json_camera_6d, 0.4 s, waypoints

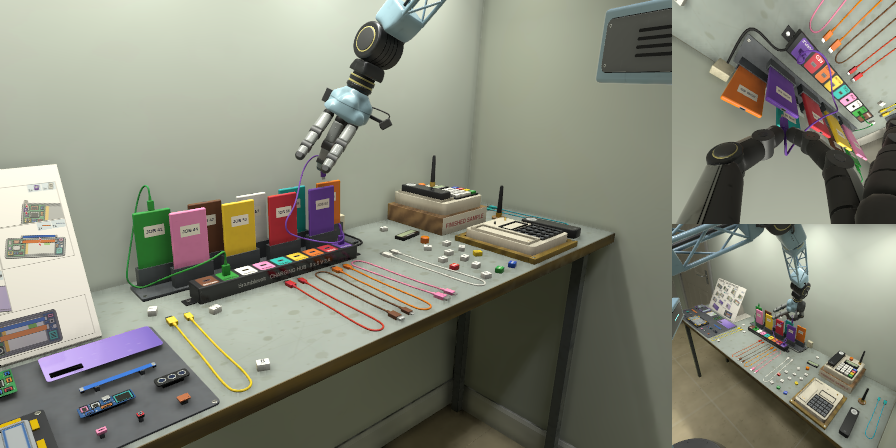R -26 -147 1141, -43 86 29, -21 22 -95, 1, tips 0 -12 175, 30 126 156, 0 12 178, -30 126 155. Base. Camera 1231, 0 -96 -29
{"arm": {"position": [-0.026, -0.147, 1.141], "rotation": [0.880, 0.468, -0.083, -0.208, 0.224, -0.952], "gripper": 0.001, "thumb": [0.000, -0.012, 0.175], "index": [0.030, 0.126, 0.156], "middle": [0.000, 0.012, 0.178], "ring": [-0.030, 0.126, 0.155]}, "base": [0.000, 0.000, 0.000]}

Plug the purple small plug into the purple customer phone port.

{"arm": {"position": [-0.026, -0.145, 1.143], "rotation": [0.879, 0.470, -0.081, -0.210, 0.229, -0.950], "gripper": 0.000, "thumb": [0.000, -0.007, 0.173], "index": [0.030, 0.126, 0.156], "middle": [0.000, 0.005, 0.176], "ring": [-0.030, 0.127, 0.155]}, "base": [0.000, 0.000, 0.000]}
